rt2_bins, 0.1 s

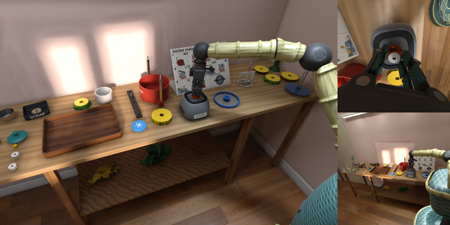R 879 -148 160, 1 0 -100, -62 78 -1, 38. Base. Camera 339 680 816, 51 -57 -65, -73 -68 2

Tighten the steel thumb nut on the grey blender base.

0 128 128 128 128 128 169 169 128 128 128
